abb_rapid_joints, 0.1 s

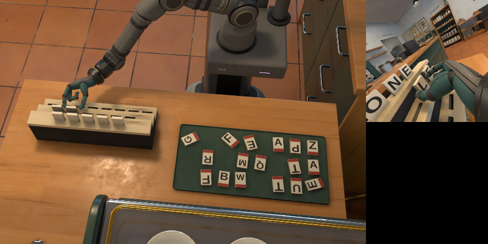R joints 74 58 9 84 -42 -46 101, 418 -530 99, 98 -1 -21, -1 -100 1, 25, tips 12 14 105, 13 65 106, 6 38 52. Torso joints 519. Base. Camera 1171 -79 1334, -51 -6 -86, -10 99 -1
MoveAbsJ [74.0,58.4,8.6,84.4,-42.2,-46.2,100.5], vmax, fine, tool0;
g_MoveTo 25.3;
Set_thumb [11.8,13.5,104.5];
Set_index [12.9,65.3,105.6];
Set_middle [5.7,37.6,52.3];
Set_torso [519.3];
Set_base [0.0,0.0,0.0];

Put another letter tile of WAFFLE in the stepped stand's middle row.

MoveAbsJ [76.7,56.7,7.4,84.6,-54.7,-48.3,108.3], vmax, fine, tool0;
g_MoveTo 25.4;
Set_thumb [12.0,13.8,104.6];
Set_index [12.9,65.1,105.7];
Set_middle [5.7,36.6,55.3];
Set_base [0.1,0.1,0.0];
